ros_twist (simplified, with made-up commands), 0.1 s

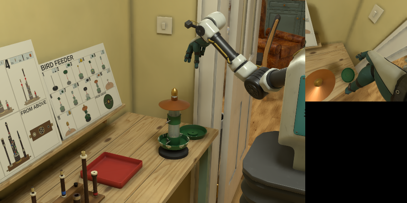R 545 -542 1154, 14 15 -98, 65 -76 -2, 96, tips 15 -12 123, 24 105 124, 6 106 125, -10 40 66, -22 39 60. Base. Camera -52 1034 1623, 42 -83 -36, -89 -45 0

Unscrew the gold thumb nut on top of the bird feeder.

twist: {linear: {x: 0.046, y: 0.080, z: -0.037}, angular: {x: -0.10, y: 0.17, z: -0.32}}
gripper: {position: 0.096}
thumb: {thumb_x: 0.000, thumb_y: 0.000, thumb_z: 0.000}
index: {index_x: 0.000, index_y: 0.000, index_z: 0.000}
middle: {middle_x: 0.000, middle_y: 0.000, middle_z: 0.000}
ring: {ring_x: 0.000, ring_y: 0.000, ring_z: 0.000}
little: {little_x: 0.000, little_y: 0.000, little_z: 0.000}
cmd_vel: {linear: {x: 0.000, y: 0.000}, angular: {z: 0.00}}
